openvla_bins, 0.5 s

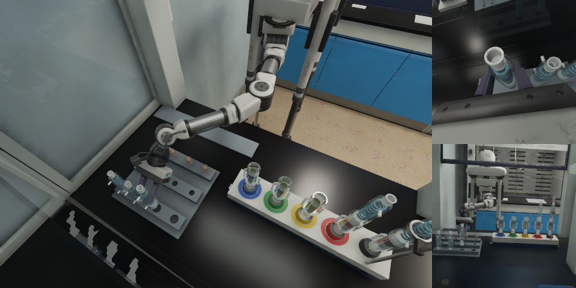R -240 176 732, -35 92 16, -87 -39 32, 37. Base. Camera 862, -4 -57 -82

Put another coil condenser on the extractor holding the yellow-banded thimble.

132 119 114 128 128 128 73 128 128 128
